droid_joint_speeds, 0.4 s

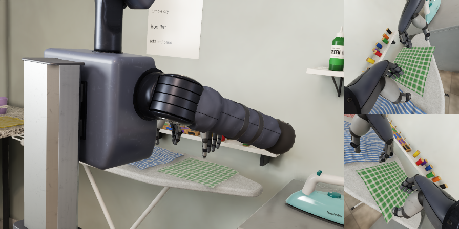R joints 69 23 -77 101 -132 70 -137, 546 21 995, 0 0 -100, 84 54 0, 55, tips 15 10 125, 21 80 125, 4 80 125, -12 80 122, -28 82 109. L joints 63 58 -69 116 62 -60 25, 517 184 1000, 0 0 -100, -83 55 0, 55, tips 15 -10 125, 21 -80 125, 4 -80 125, -12 -80 122, -27 -82 109. Torso joints 759. Base. Camera -639 -814 1403, 75 63 -19, 66 -75 7

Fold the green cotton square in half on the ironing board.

[-0.17, -0.04, -0.06, -0.11, -0.18, -0.14, 0.00, 0.53, 0.000, 0.014, 0.000, 0.000, -0.005, 0.000, 0.000, -0.006, 0.000, 0.000, -0.006, 0.000, 0.000, -0.005, 0.000, -0.19, -0.06, -0.08, -0.10, -0.21, 0.19, 0.01, 0.52, -0.002, -0.010, 0.000, 0.000, 0.005, 0.000, 0.000, 0.006, 0.000, 0.000, 0.004, 0.000, 0.000, 0.007, 0.000, 0.003, 0.000, 0.000, 0.000]
